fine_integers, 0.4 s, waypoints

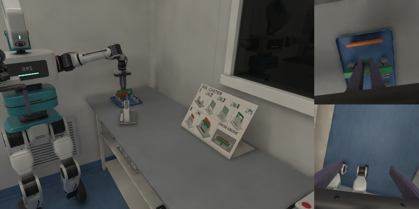R 417 -141 267, 0 0 -100, 0 -100 0, 128. L -44 690 94, 0 0 -100, 16 99 0, 15. Base. Camera 1503 -195 685, -72 58 -38, 63 78 0
41712,-14082,26706,-31411,5,7,12800,-4422,68990,9428,-2465,-31280,-13,1489,0,0,0

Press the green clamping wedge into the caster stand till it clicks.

41714,-14084,26706,-31411,5,6,12800,-2674,67765,22174,-2192,-31346,-3,0,3,1,-2
